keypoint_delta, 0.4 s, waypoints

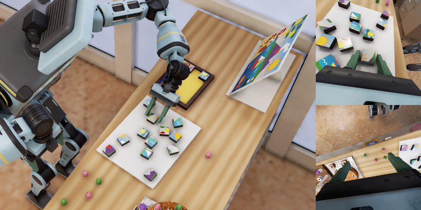R -290 1356 753, 0 100 0, 57 0 82, 110. L 59 1554 1047, -43 65 -62, -83 -1 56, 48. Base. Camera 1579, 4 81 58, 100 -5 0

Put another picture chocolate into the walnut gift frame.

R500500500 L503491505501501502501501501 B500500500
